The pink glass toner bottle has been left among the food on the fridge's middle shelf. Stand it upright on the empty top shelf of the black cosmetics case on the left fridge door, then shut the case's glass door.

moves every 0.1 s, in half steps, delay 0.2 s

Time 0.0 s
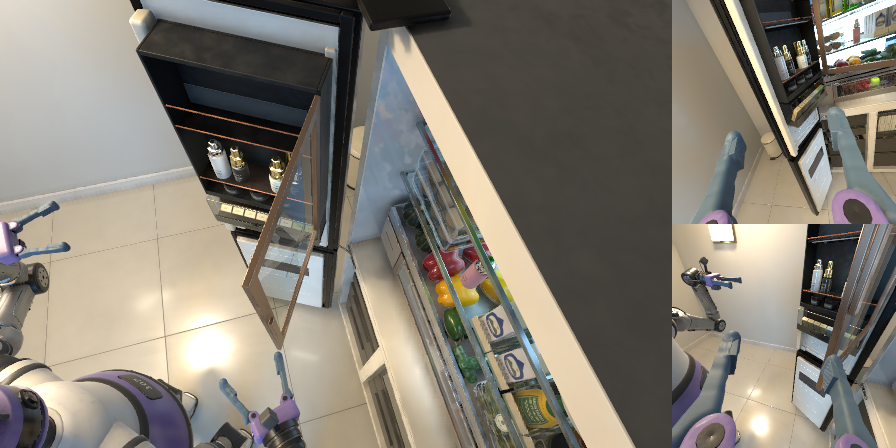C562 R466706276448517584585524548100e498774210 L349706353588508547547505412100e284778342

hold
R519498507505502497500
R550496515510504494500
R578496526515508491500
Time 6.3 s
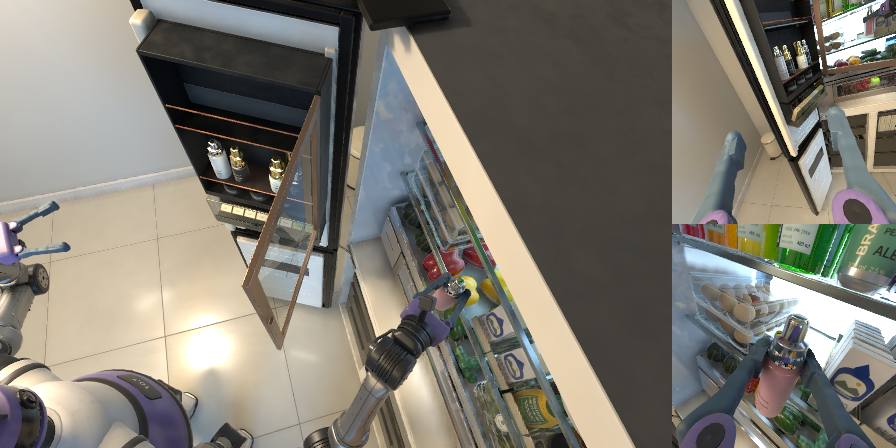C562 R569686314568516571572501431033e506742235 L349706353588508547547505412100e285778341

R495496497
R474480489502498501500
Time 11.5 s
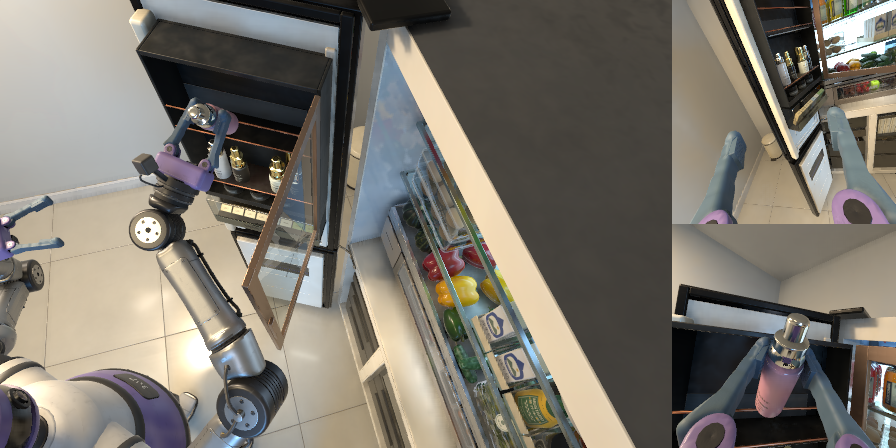C562 R454620367538456581592512463033e473676261 L349699353588508547547505412100e285771342

R500498500
hold
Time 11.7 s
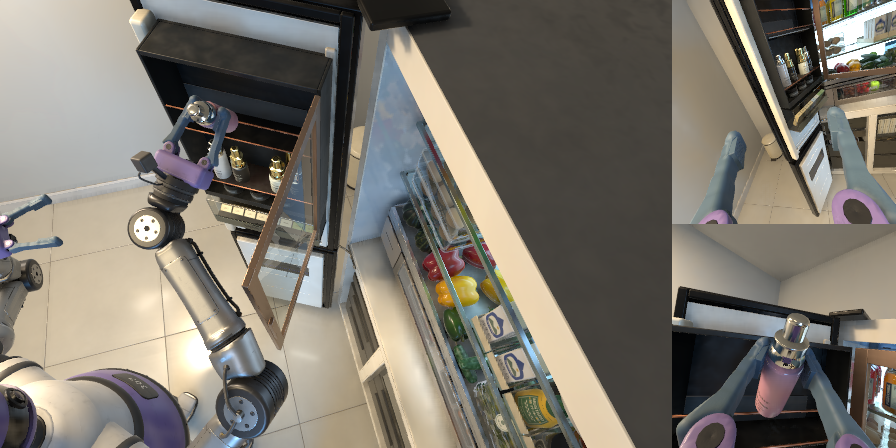C562 R454620367538456581592511463033e473676260 L349699353588508547547505412100e284771342

hold
R505500522e487498509
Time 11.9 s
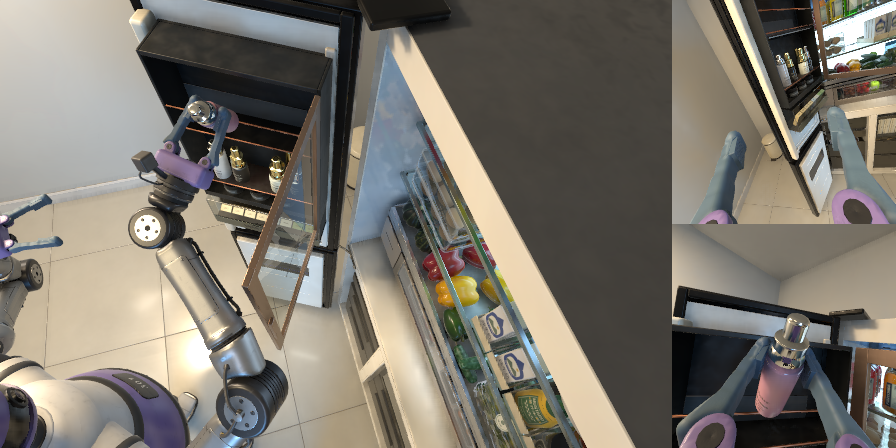C562 R454620367538456581592511463033e473676260 L349699353588508547547505412100e284771342

R513502547e474496520
R514508557499498498500e472496522
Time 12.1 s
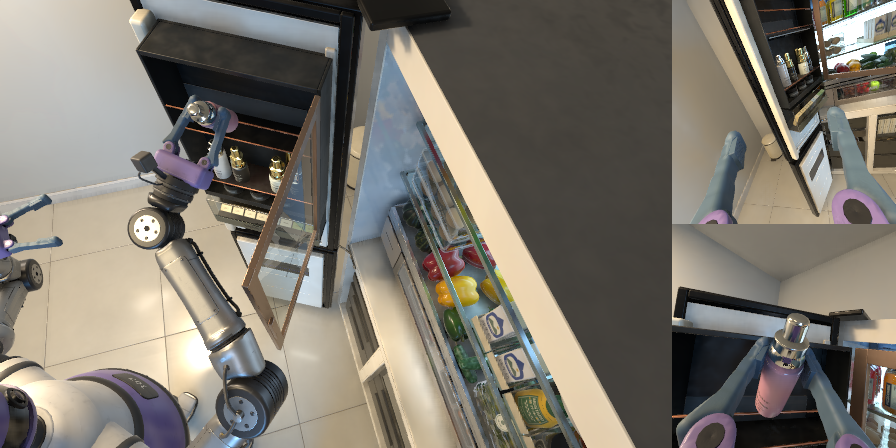C562 R454620368538456581592512463033e472675261 L349698353588508547547505412100e284771342

R513512553497498497500e477496519
R514518543e481502518
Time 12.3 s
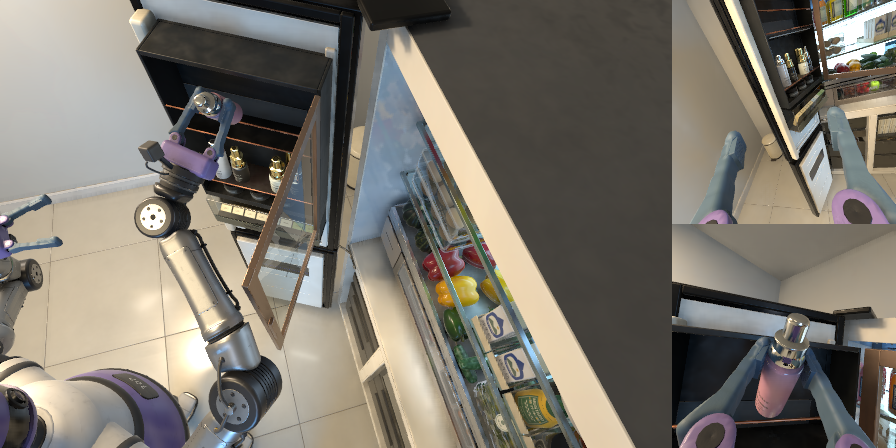C562 R456621375538456582592511463033e469675264 L349699353588508547547505412100e284771342

R511526536496498499500e488506515
R510530534490498499500
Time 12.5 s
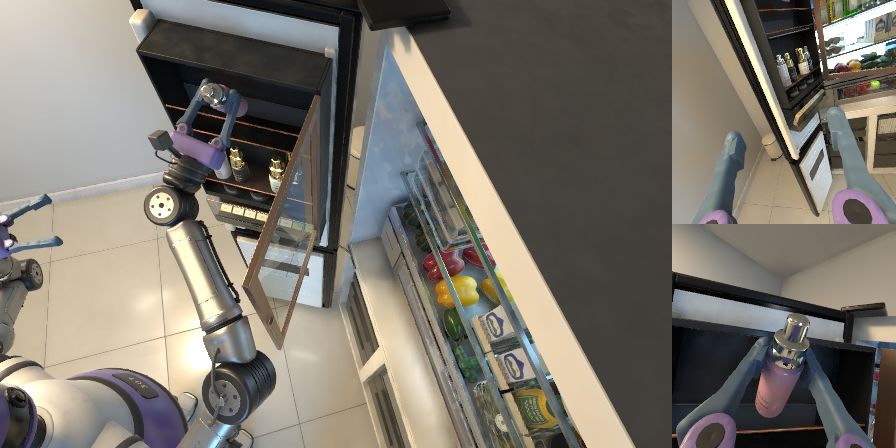C562 R458624381537457582593510464033e467675266 L349699353588508547547505412100e284771342

R508528531484500504500
R508526527480500507500
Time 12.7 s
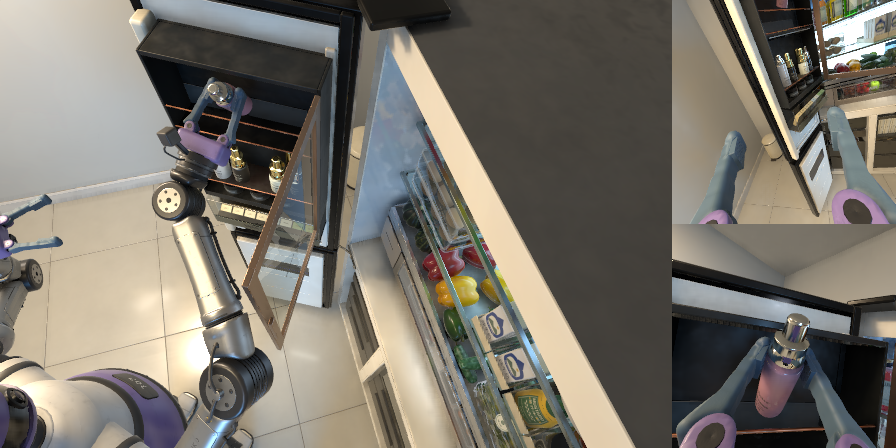C562 R459626384536459584593508464033e466676267 L349699353588508547547505412100e284771342

R506524524476500506500
R507520522471500507500
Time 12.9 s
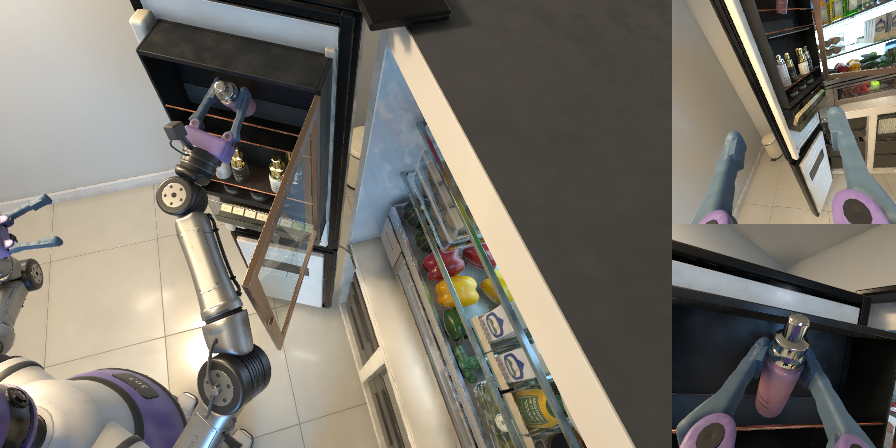C562 R459629387537467587593508463033e464676269 L349699353588508547547505412100e284771342

R505518520471500507500
R504514517471500507500 L500500500
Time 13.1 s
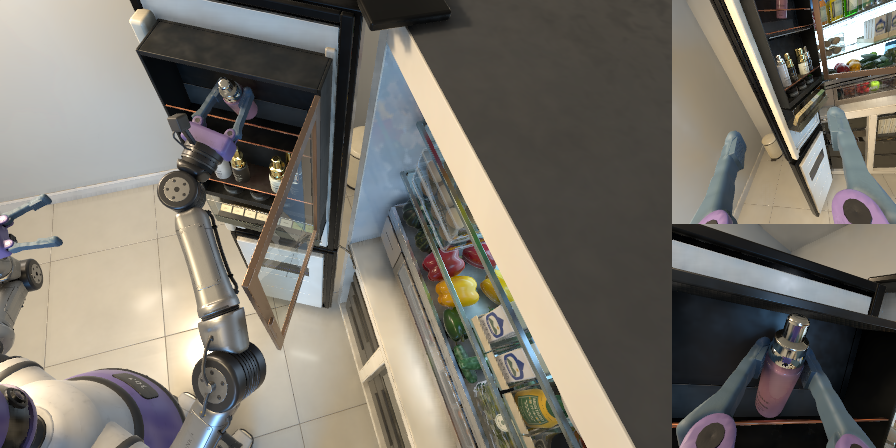C562 R460632390538478590592506462033e461675270 L349698353588508547547505412100e284771342

R502514515471500507500
R502514515473500508500
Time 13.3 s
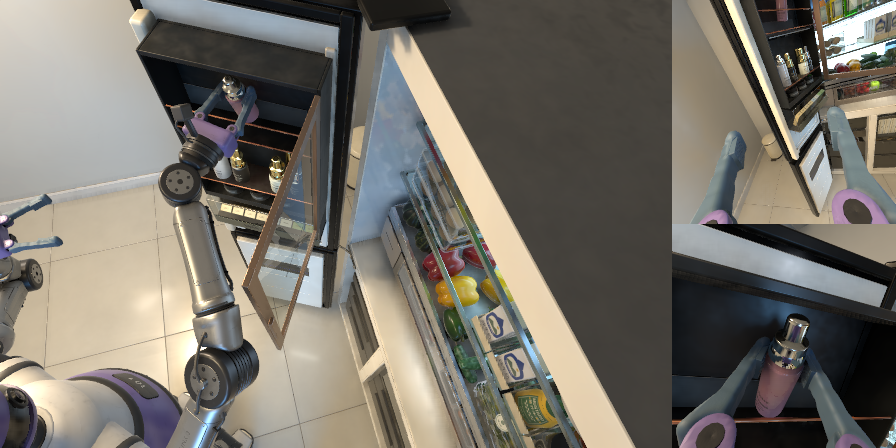C562 R461634392539491592592504462033e458675272 L349699353588508547547505412100e284771342

R504516516473500508500
R502518515476500506500
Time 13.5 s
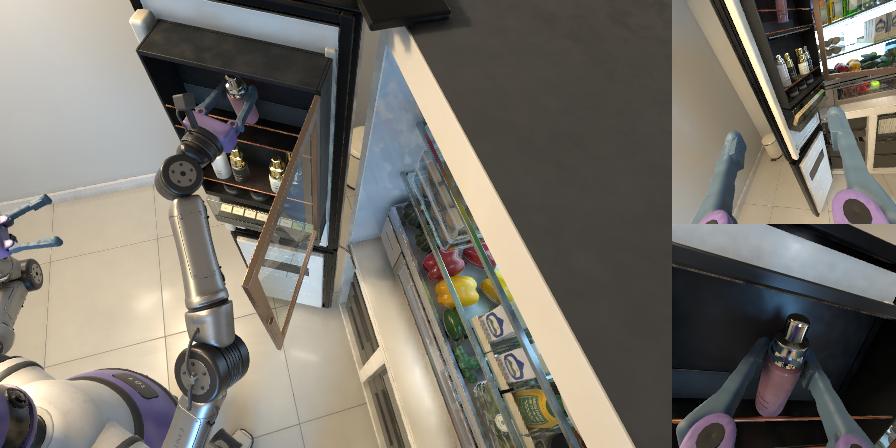C562 R461635394539499592592503461033e453675274 L349699353588508547547505412100e284771342

R501522511481500503500
R502524507489502501500
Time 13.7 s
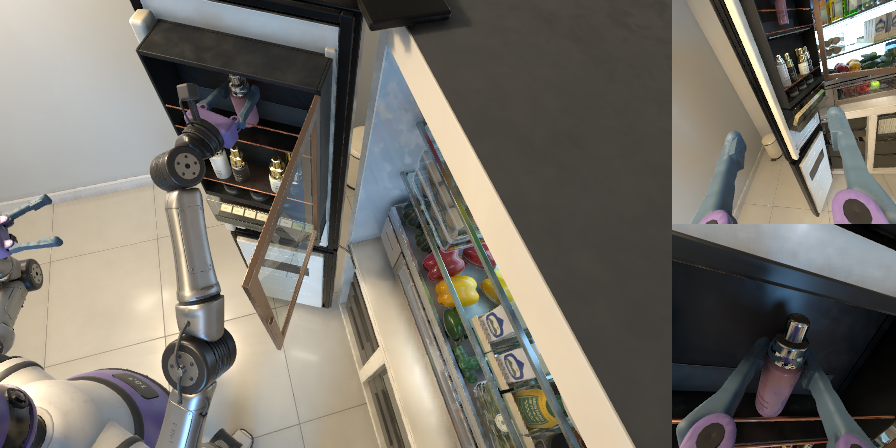C562 R461637395538509592592502462033e445676278 L349699353588508547547505412100e284771342

R503524503496502501500
R502520501498500501500
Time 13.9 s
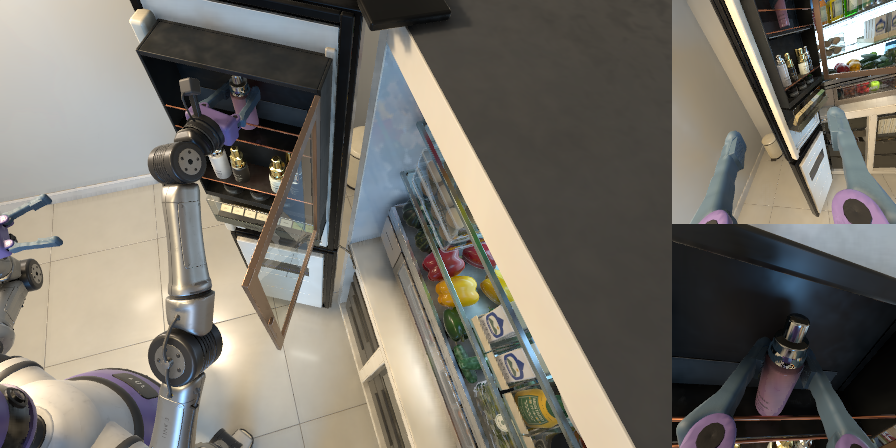C562 R461640396538514591592501461033e442677279 L349699353588508547547505412100e284771342

R502516499
hold
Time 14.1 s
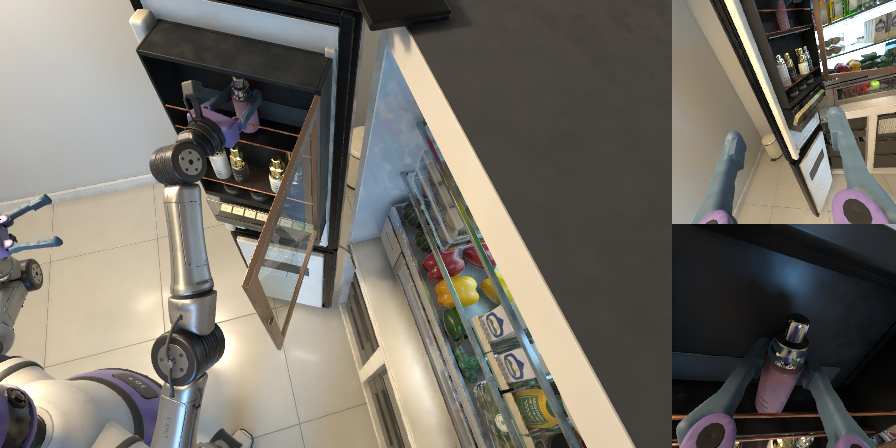C562 R462642397539515591592501461033e445677279 L349699353588508547547505412100e284771342

R501502498
hold
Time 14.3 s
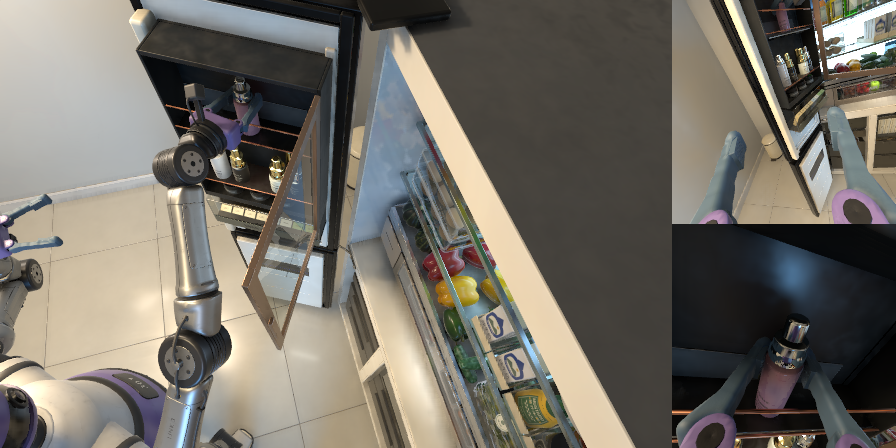C562 R462644396538515591592501461033e447677278 L349699353588508547547505412100e284771342

hold
R498500499500500500535
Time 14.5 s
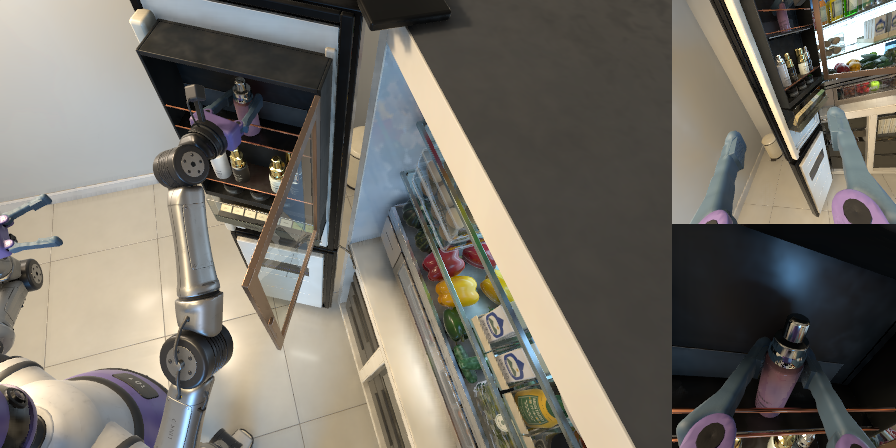C562 R462644396538515591592501461033e447677278 L349699353588508547547505412100e284771342

hold
R500498500
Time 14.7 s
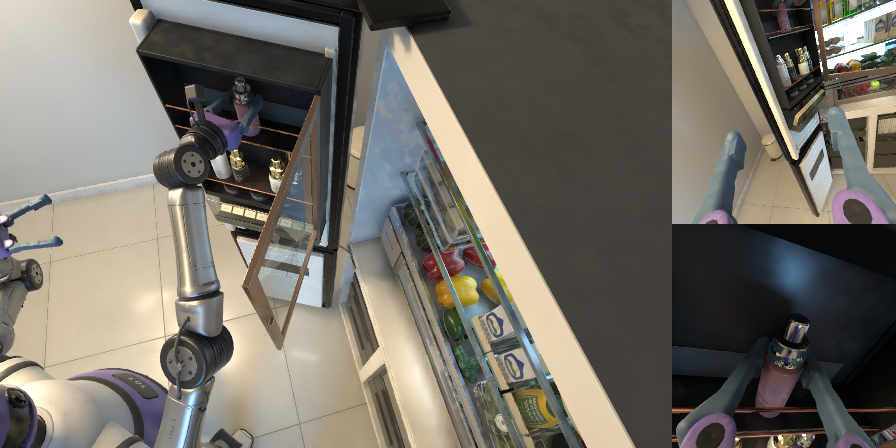C562 R462644396538515591592501461045e447677278 L349699353588508547547505412100e284771342

hold
hold
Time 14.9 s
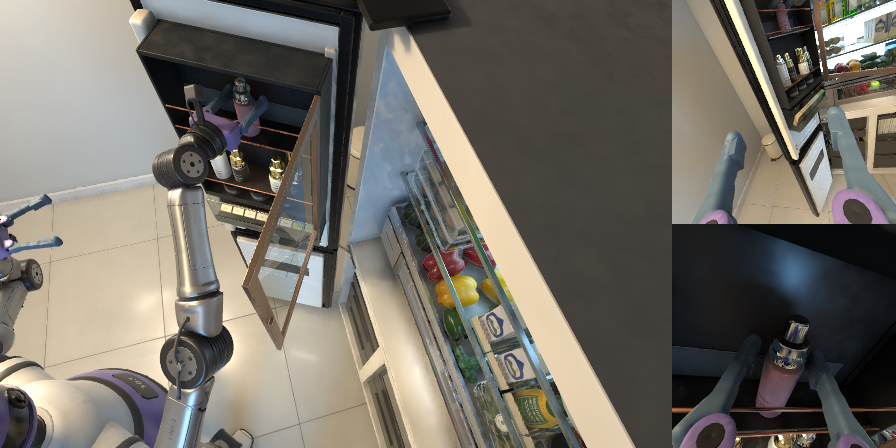C562 R462644396538515591592501461068e447677278 L349698353588508547547505412100e284771342

hold
R493498486
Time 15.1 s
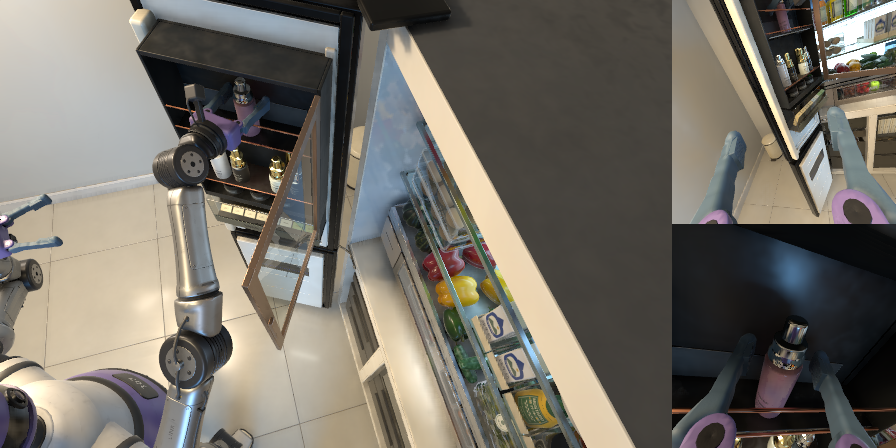C562 R462644396538515591592501461068e447677278 L349699353588508547547505412100e284771342

R487496470
R486492457
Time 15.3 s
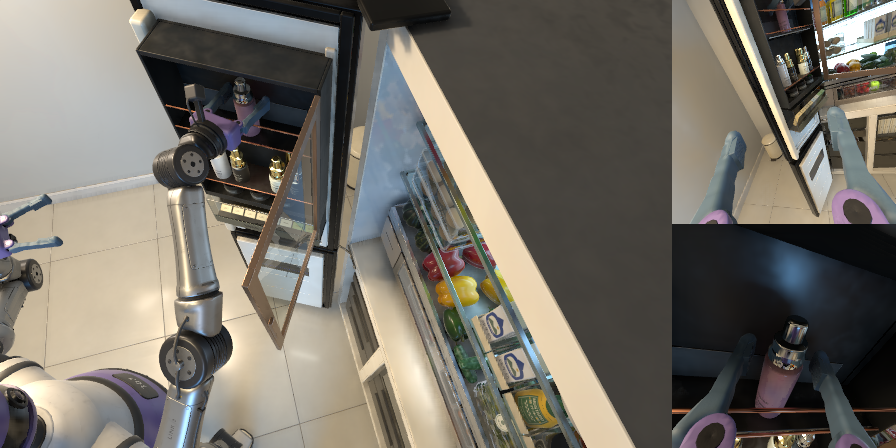C562 R461644395538515591592501461068e449677277 L349699353588508547547505412100e284771342

R483492452
R481492447498500499500
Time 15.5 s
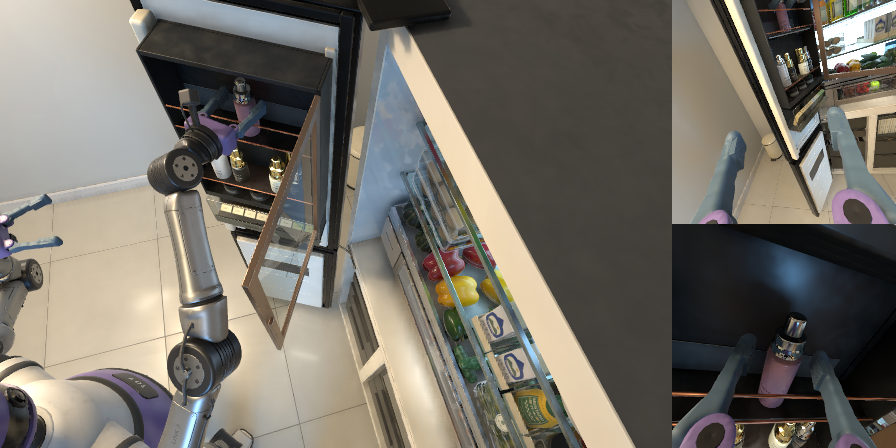C562 R459642389538515591592501461068e454674273 L349698353588508547547505412100e284771342

R478490441496500501500
R482484427493502504500e524470448
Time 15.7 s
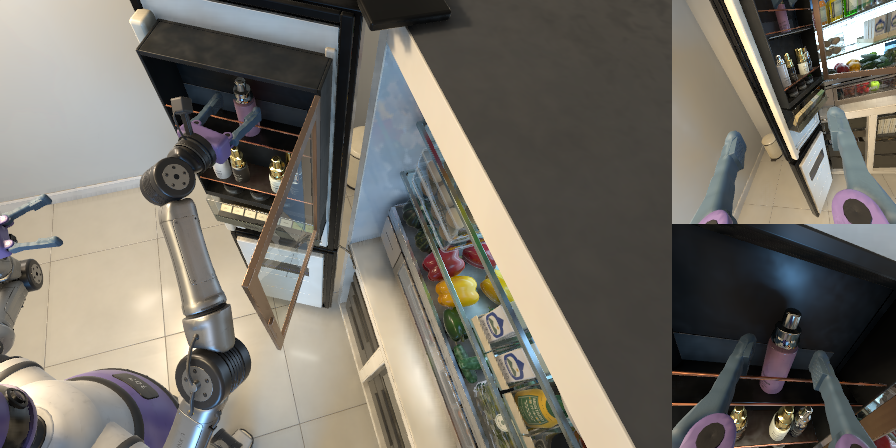C562 R457642385539515591592501461068e459672268 L349699353588508547547505412100e284771342

R487482416490504506500
R491480407486506507500
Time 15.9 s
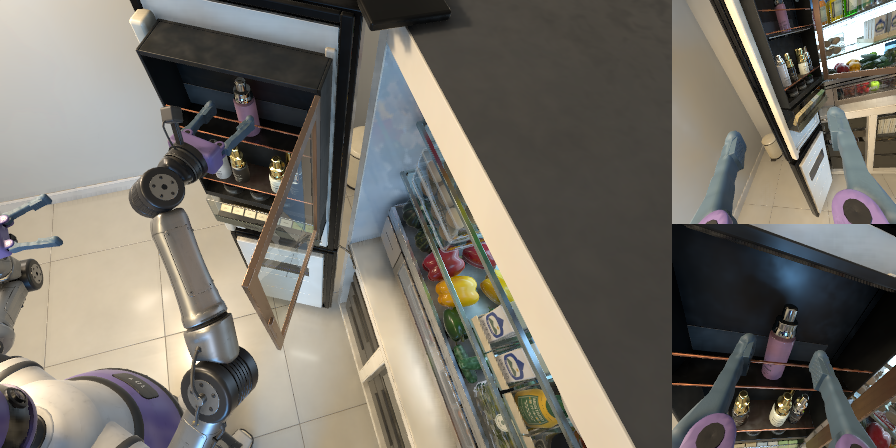C562 R455640377539518590592501460068e462669262 L349699353588508547547505412100e284771342

R497480402483506510500
R499484399480506511500
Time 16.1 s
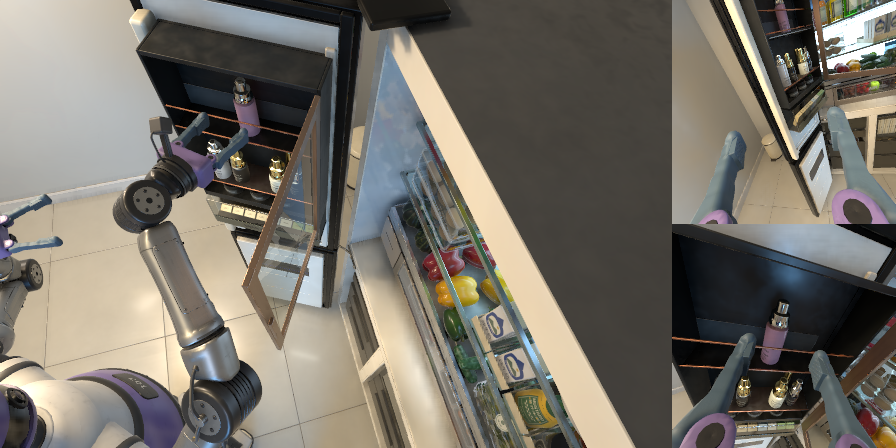C562 R454638367540523589591501458068e464666256 L349698353588508547547505412100e284771342

R502488397481508510500
R500494395483508508500
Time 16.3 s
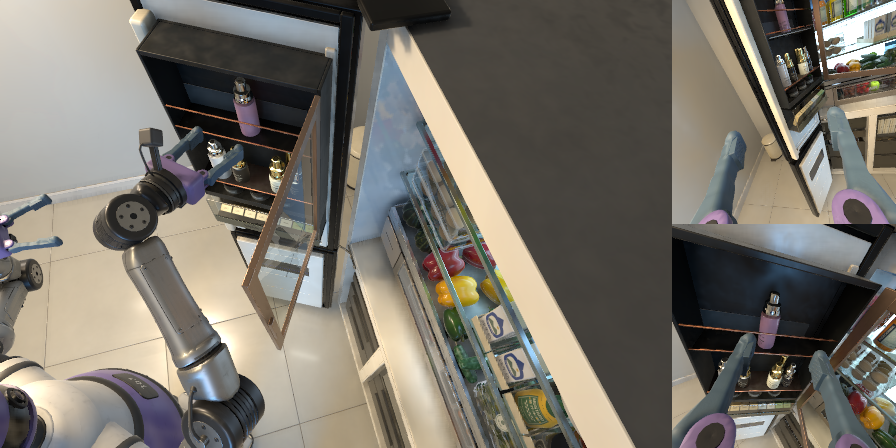C562 R454636356541530586590502456068e466663250 L349699353588508547547505412100e284771342

R500498397483508508500
R502502397485508509500
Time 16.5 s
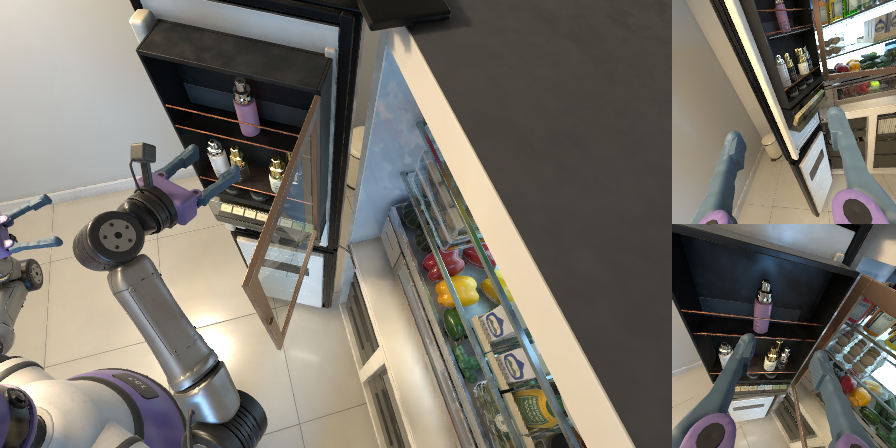C562 R454635341543538582588502453068e468661244 L349698353588508547547505412100e284771342

R502502397487508509500
R502502395487508509500e513490441
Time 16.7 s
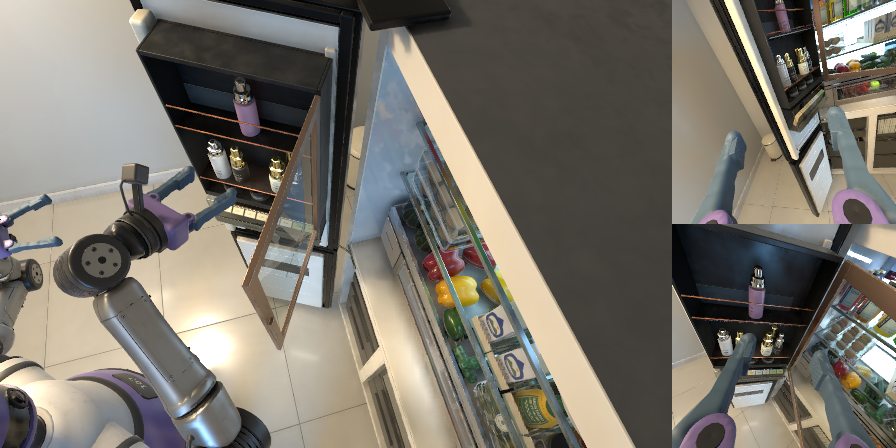C562 R455635332544542579587502451068e470660238 L349699353588508547547505412100e284771342

R502500395488508507500
R508500399490508506500
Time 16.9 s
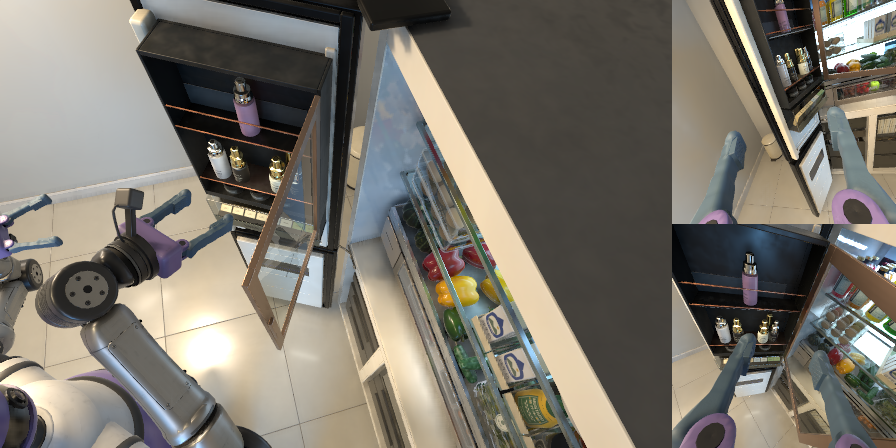C562 R455636321545546576585502448068e472659231 L349699353588508547547505412100e284771342

R513500402490508506500
R524500409490506506500
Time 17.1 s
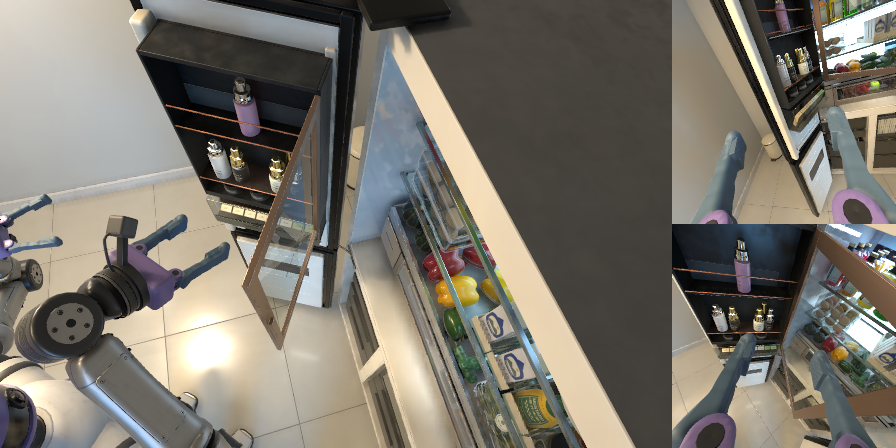C562 R456636309547550573584502445068e474659225 L349698353588508547547505412100e285771342

R533500420490506506500
R549502440491504504500
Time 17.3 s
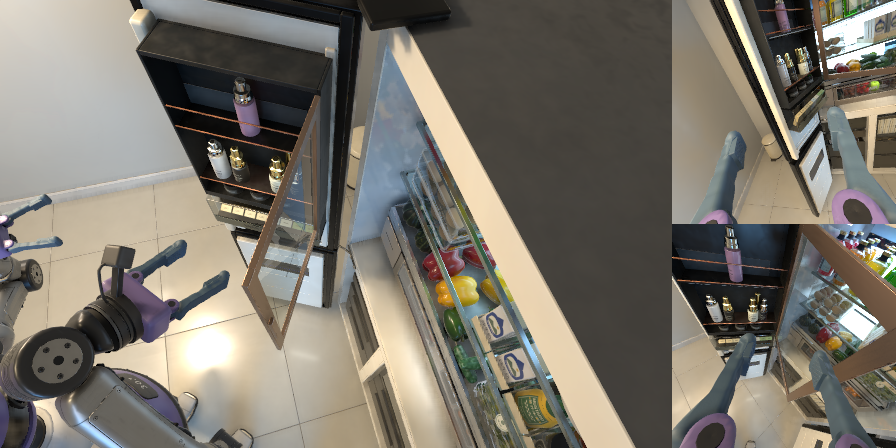C562 R458636299547553571582502443068e476660220 L349699353588508547547505412100e285771342

R559504464493502502500
R562506491493500502500
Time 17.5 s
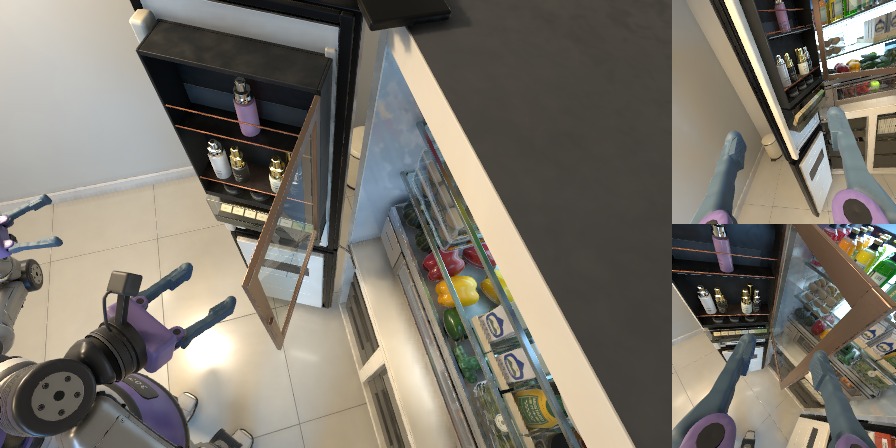C562 R463636292547556568582501442068e478662216 L349698353588508547547505412100e285771342

R556506515
R545504526
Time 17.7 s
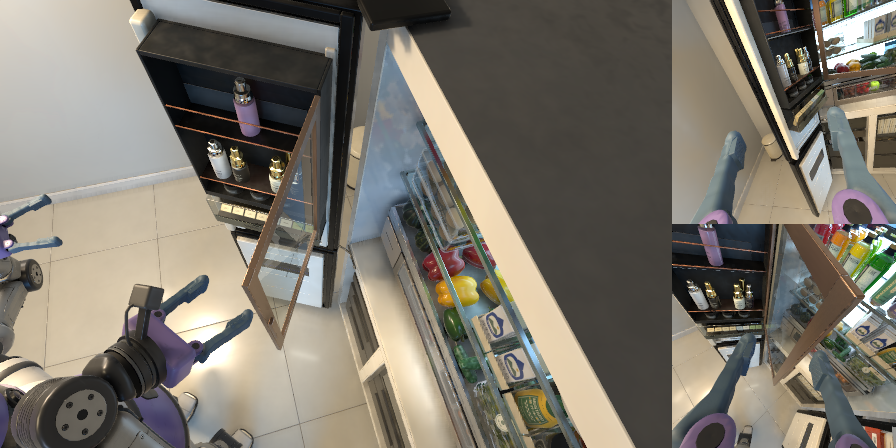C562 R470636290547558567582501442068e481664215 L349698353588508547547505412100e284771342

R534500529498500499500
R526500527
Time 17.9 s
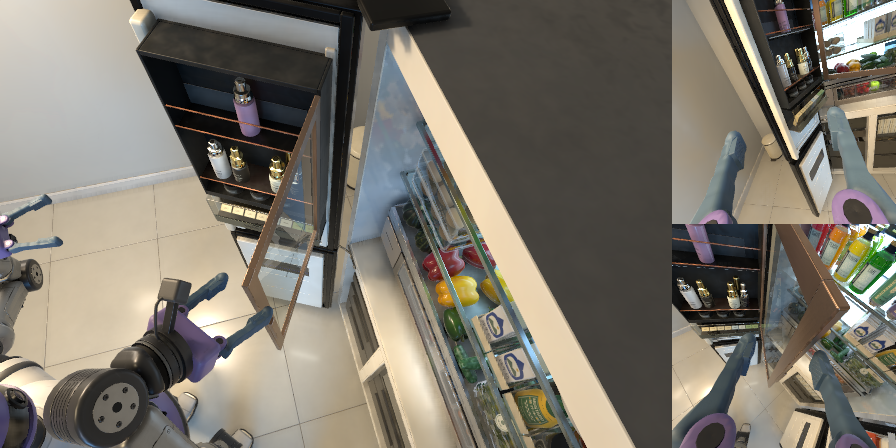C562 R476637294547559566582500442068e482665216 L349699353588508547547505412100e284771342

R519500523
R511500515
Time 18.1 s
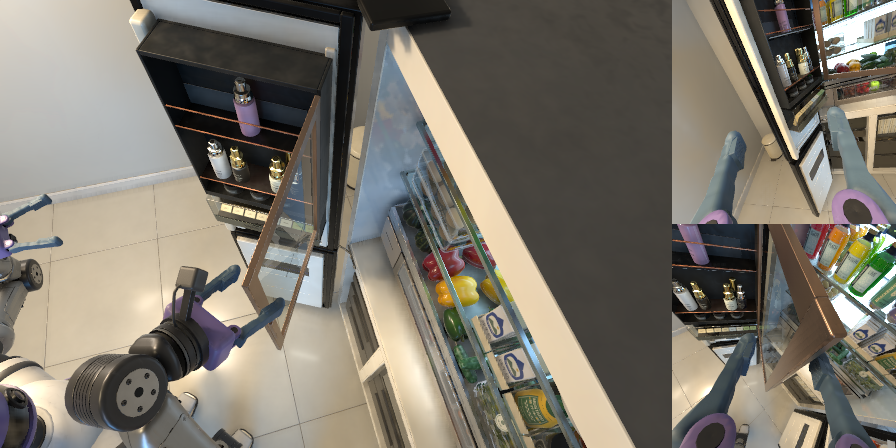C562 R478637296547559566582500442068e483666218 L349698353588508547547505412100e284771342

Re497498497
hold
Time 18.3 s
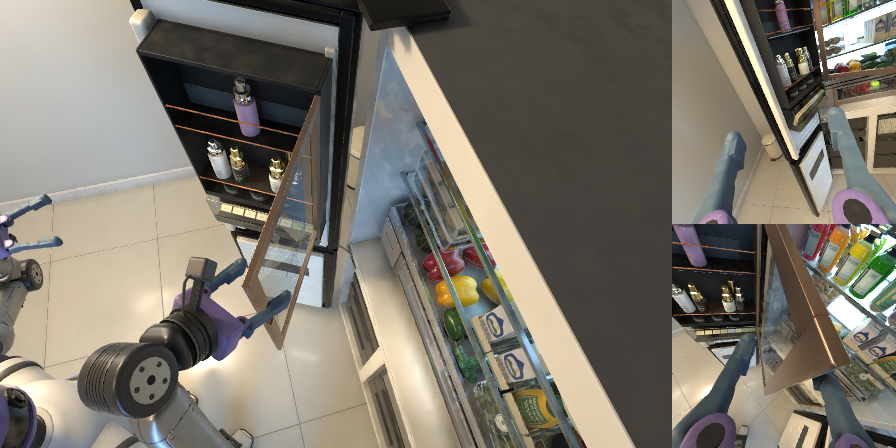C562 R480637298547559566582500442068e483666219 L349699353588508547547505412100e284771342

hold
R481500501500498500500
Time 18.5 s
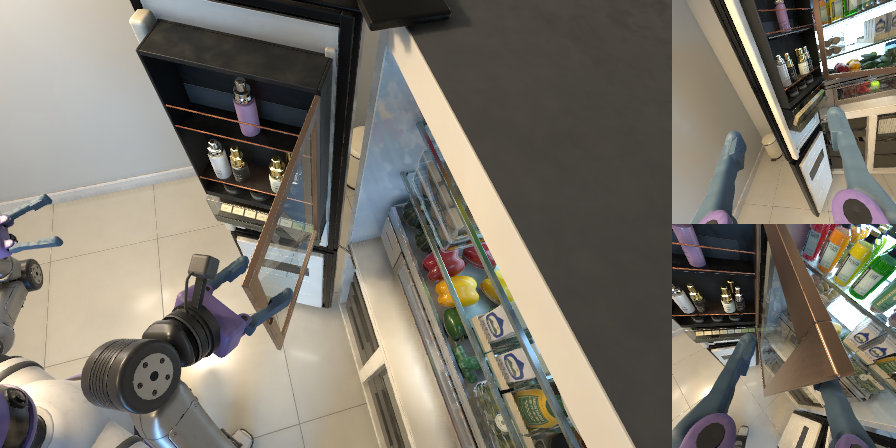C562 R480637298547559566582500442068e482665218 L349699353588508547547505412100e284771342

R462500505499496502500
R450498508499494502500
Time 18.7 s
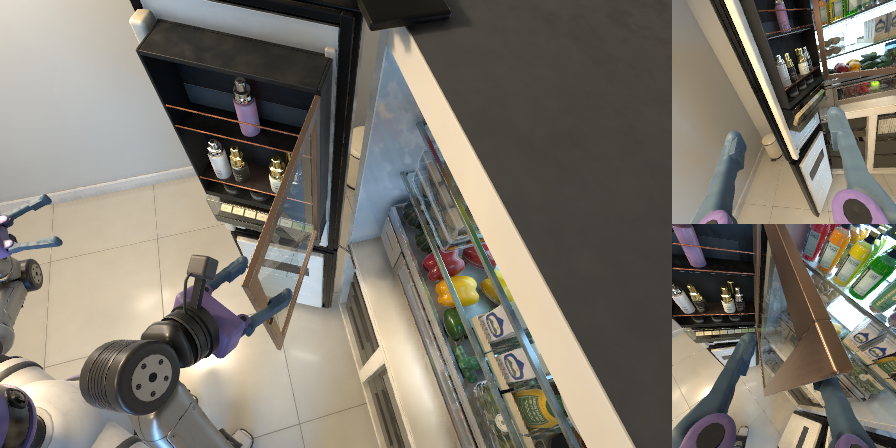C562 R478637298546559566582500443068e482665218 L349698353588508547547505412100e284771342

R448498509500494500500
R449500512500494500500
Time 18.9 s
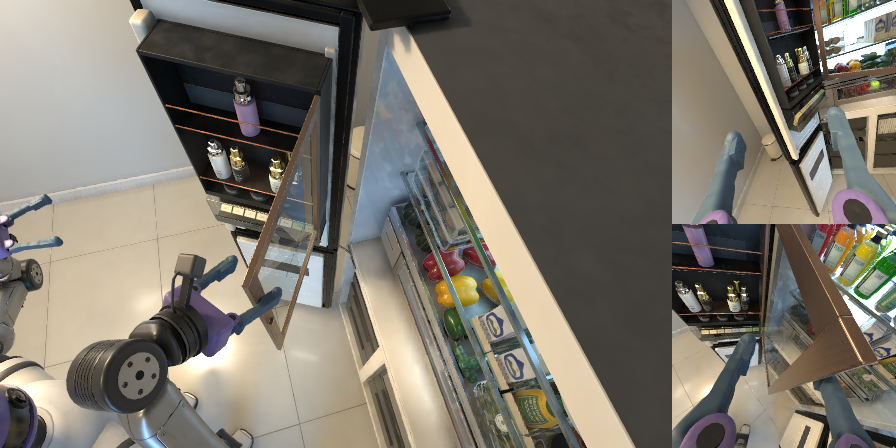C562 R473637299544559567583501444068e480664219 L349698353588508547547505412100e284771342

R447500515498492501500
R442500518499492502500
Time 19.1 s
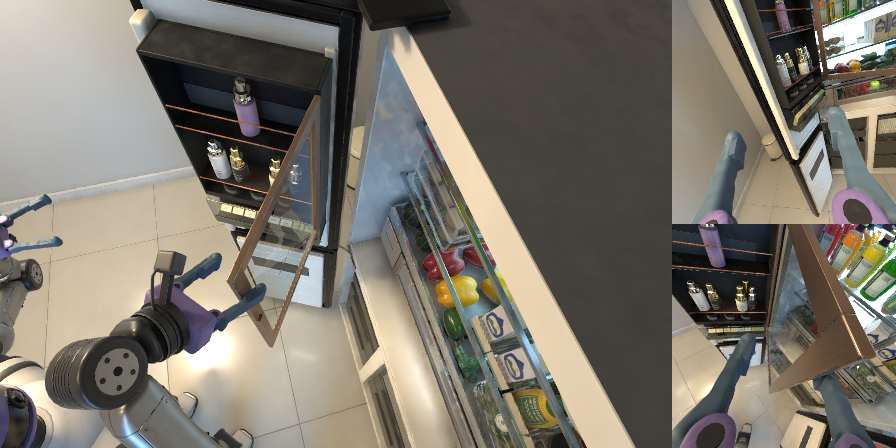C562 R467637300543559568584500446068e479663221 L349698353588508547547505412100e284771342

R436500523500490500500
R433500528500490500500
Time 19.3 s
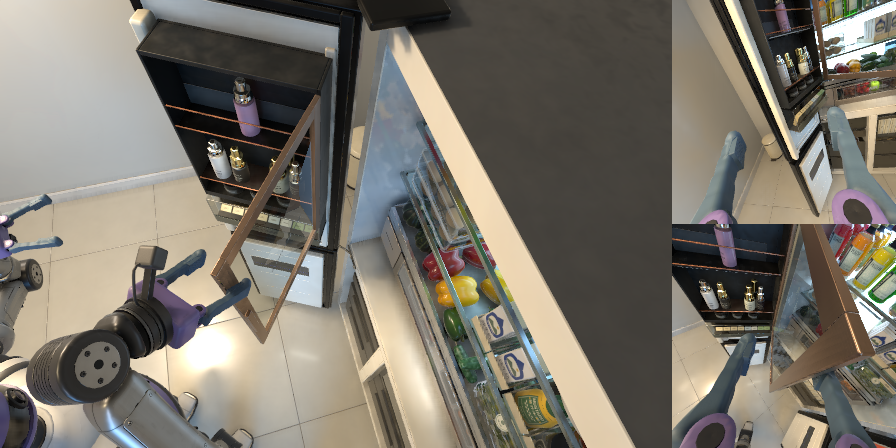C562 R461637302541560569586501449068e476661223 L349698353588508547547505412100e284771342

R431500534502488501500
R425500541502488501500e466482528
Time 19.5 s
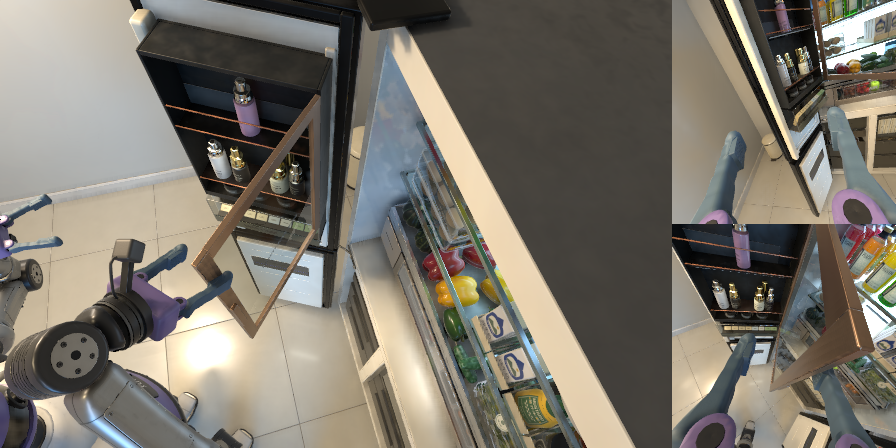C562 R453637305538560570588501452068e474659226 L349698353588508547547505412100e284771342

R421500548502486501500e460482533
R419500557502484499500e460486541
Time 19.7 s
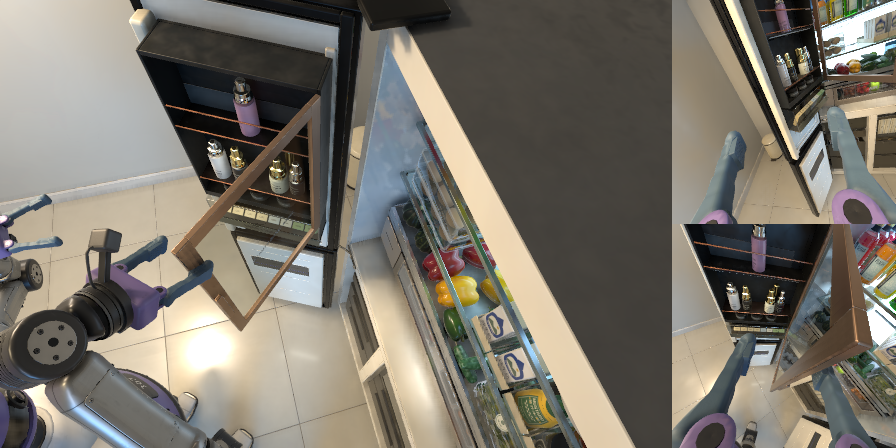C562 R445637309534560573590501456068e470657229 L349698353588508547547505412100e284771342

R420502568504484499500
R425502575504484499500
